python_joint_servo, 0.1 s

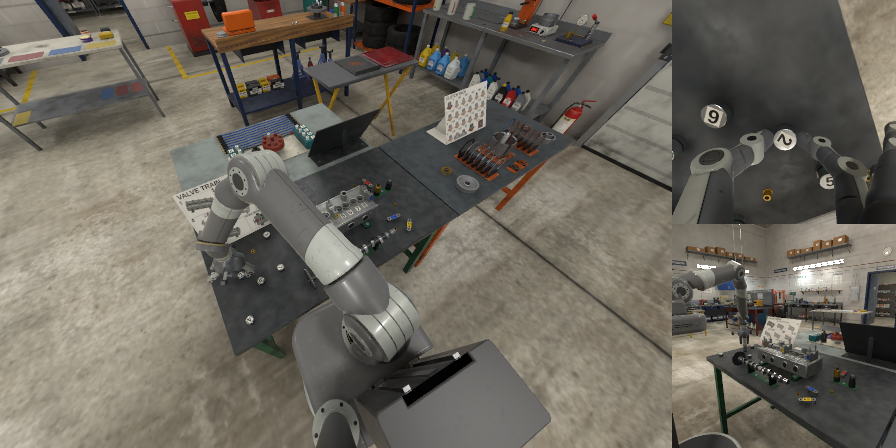R joints -15 65 26 91 -54 40 -11, 534 325 32, 0 0 -100, 40 92 0, 29, tips 0 -26 176, 30 125 157, 0 26 179, -30 125 157. Torso joints 900. Base. Head -26 55. Camera 5 125 959, 52 -25 -82, -44 -90 0
arm.servo_j([-0.268, 1.134, 0.448, 1.593, -0.946, 0.696, -0.195])
arm.gripper.move(0.029)
arm.move_thumb(0.000, -0.026, 0.176)
arm.move_index(0.030, 0.125, 0.157)
arm.move_middle(0.000, 0.026, 0.179)
arm.move_ring(-0.030, 0.125, 0.157)
torso.move(0.900)
base.move(0.000, 0.000, 0.000)
head.move(-0.459, 0.957)

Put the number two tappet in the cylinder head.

arm.gripper.move(0.013)
arm.move_thumb(0.000, -0.021, 0.174)
arm.move_index(0.030, 0.120, 0.161)
arm.move_middle(0.000, 0.016, 0.176)
arm.move_ring(-0.030, 0.120, 0.161)
head.move(-0.457, 0.958)
